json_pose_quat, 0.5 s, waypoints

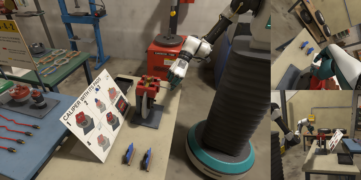R 485 -370 1017, 20 -31 -93, 97 19 14, 8, tips 15 30 124, 15 63 125, 6 44 67, -10 42 59, -22 40 53. Base. Camera 1124 -196 1490, -68 -42 -60, -50 87 -4
{"arm": {"position": [0.485, -0.370, 1.017], "rotation": [0.178, 0.633, 0.752, -0.056], "gripper": 0.008, "thumb": [0.015, 0.030, 0.124], "index": [0.015, 0.063, 0.125], "middle": [0.006, 0.044, 0.067], "ring": [-0.010, 0.042, 0.059], "little": [-0.022, 0.040, 0.053]}, "base": [0.000, 0.000, 0.000]}

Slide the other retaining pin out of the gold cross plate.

{"arm": {"position": [0.484, -0.372, 1.037], "rotation": [0.176, 0.632, 0.752, -0.058], "gripper": 0.010, "thumb": [0.015, 0.029, 0.124], "index": [0.015, 0.064, 0.125], "middle": [0.006, 0.043, 0.071], "ring": [-0.010, 0.040, 0.065], "little": [-0.022, 0.040, 0.059]}}
